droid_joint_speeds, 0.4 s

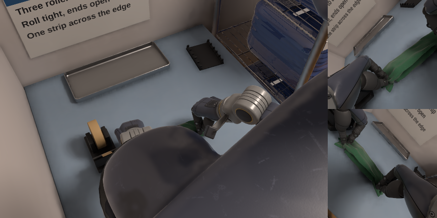R joints -10 -8 -18 111 -10 -65 12, 391 -50 871, 3 1 -100, 96 27 3, 0, tips 14 50 122, 24 46 124, 4 51 127, -10 43 56, -22 42 51. L joints 1 -8 -11 111 -2 -64 0, 418 135 870, 4 0 -100, -99 16 -3, 0, tips 15 -37 126, 24 -48 125, 8 -49 127, -10 -43 56, -22 -42 51. Torso joints 660. Base. Camera -54 265 1643, 57 -25 -78, -44 -90 -3

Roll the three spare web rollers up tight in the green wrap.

[0.00, -0.05, 0.01, -0.01, -0.01, 0.07, -0.01, 0.90, -0.005, -0.084, 0.024, 0.009, 0.061, 0.013, 0.001, 0.062, 0.015, 0.000, -0.007, 0.020, 0.002, -0.007, 0.014, 0.00, -0.04, 0.00, 0.00, -0.03, 0.05, 0.04, 0.84, -0.007, 0.102, 0.026, 0.009, -0.070, 0.013, 0.007, -0.074, 0.016, 0.000, 0.006, 0.016, 0.001, 0.004, 0.013, 0.000, 0.000, 0.000, 0.000]
